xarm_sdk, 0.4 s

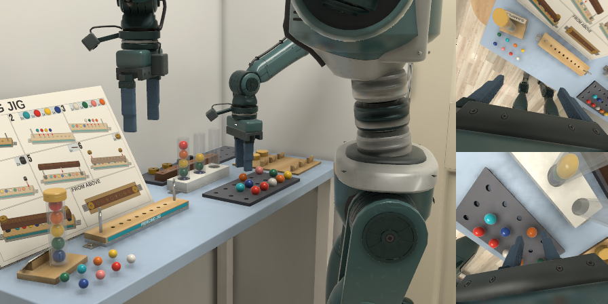R 301 -357 52, 0 0 -100, 62 -79 0, 35. L 399 122 250, 0 0 -100, 0 -100 0, 110. Base. Camera 48 1101 431, 19 -95 -23, -98 -20 0
right.set_servo_cartesian([300.6, -357.4, 52.4, -179.8, -0.1, 38.1])
right.set_gripper_position(273)
left.set_servo_cartesian([398.5, 122.2, 249.8, -180.0, 0.0, 0.1])
left.set_gripper_position(850)
base.move(0.0, 0.0, 0.0)

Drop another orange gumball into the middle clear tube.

right.set_servo_cartesian([300.6, -358.0, 27.6, -179.8, -0.1, 38.2])
left.set_servo_cartesian([398.6, 122.0, 249.8, -180.0, 0.0, 0.1])
base.move(-0.1, -0.1, 0.0)
